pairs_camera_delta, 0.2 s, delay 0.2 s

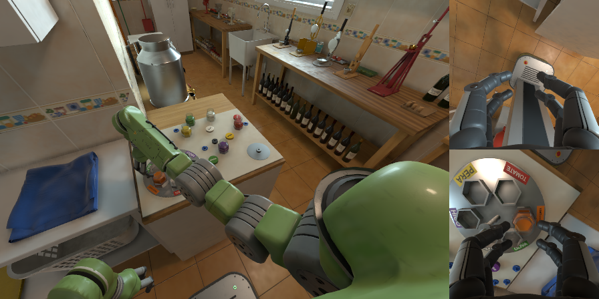R -301 79 719, -1 67 74, -55 61 -56, 44, tips 18 -30 146, 18 30 147, -18 30 147, -18 -30 147. L -263 426 499, 0 67 74, 67 -54 50, 40, tips 18 28 147, 18 -28 146, -18 -28 146, -18 28 147. Base. Camera 710, 0 -68 -74

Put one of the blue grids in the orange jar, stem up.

R: position x=+2 y=+0 z=-1 grip=-1 thumb thumb_x=+0 thumb_y=+0 thumb_z=+0 index index_x=+0 index_y=+0 index_z=+0 middle middle_x=+0 middle_y=+0 middle_z=+0 ring ring_x=+0 ring_y=+0 ring_z=+0 | L: position x=+1 y=+0 z=-1 grip=-1 index index_x=+0 index_y=+0 index_z=+0 middle middle_x=+0 middle_y=+0 middle_z=+0 ring ring_x=+0 ring_y=+0 ring_z=+0 | base forward=+6 left=+2 turn_left=+1.1
